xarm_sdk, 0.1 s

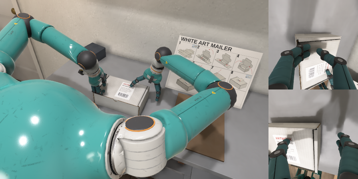R 520 -104 874, -1 25 -97, 5 -97 -25, 126, tips 0 -75 145, 12 74 147, -12 74 147. L 429 91 898, 41 2 -91, 91 3 41, 16, tips 0 17 145, 12 -15 146, -12 -16 146. Base. Camera -157 -288 1503, 70 25 -67, 38 -92 5
right.set_servo_cartesian([520.3, -104.3, 874.0, -165.3, -0.2, 3.0])
right.set_gripper_position(850)
right.move_thumb(0.0, -75.0, 145.2)
right.move_index(11.5, 74.1, 146.8)
right.move_middle(-11.5, 73.8, 146.7)
left.set_servo_cartesian([429.1, 90.6, 897.7, 156.0, -0.2, 91.8])
left.set_gripper_position(107)
left.move_thumb(0.0, 17.4, 145.5)
left.move_index(11.5, -15.5, 146.3)
left.move_middle(-11.5, -15.6, 146.1)
base.move(0.0, 0.0, 0.0)

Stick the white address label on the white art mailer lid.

right.set_servo_cartesian([522.9, -106.8, 879.5, -166.1, -0.2, 2.6])
right.move_thumb(0.0, -71.5, 147.2)
right.move_index(11.5, 73.6, 146.8)
right.move_middle(-11.5, 73.7, 146.8)
left.set_servo_cartesian([429.4, 91.0, 899.2, 156.1, -0.4, 91.9])
left.set_gripper_position(163)
left.move_thumb(0.0, 17.4, 145.4)
left.move_index(11.5, -23.5, 149.3)
left.move_middle(-11.5, -23.6, 148.9)
base.move(0.2, 0.0, 0.0)
